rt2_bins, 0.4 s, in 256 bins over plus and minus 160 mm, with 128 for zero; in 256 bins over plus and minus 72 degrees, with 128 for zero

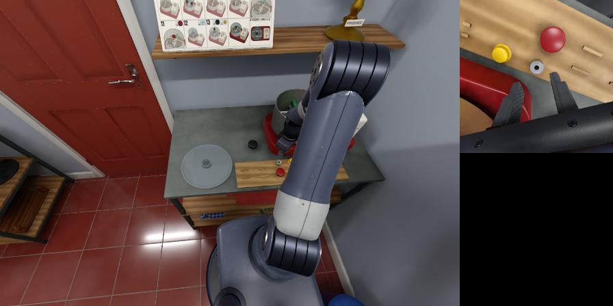R 448 -148 103, -2 0 -100, -63 78 1, 38. Base. Camera 13 145 773, 57 -6 -82, -11 -99 0

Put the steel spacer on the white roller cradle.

0 128 128 104 128 128 128 167 128 128 128
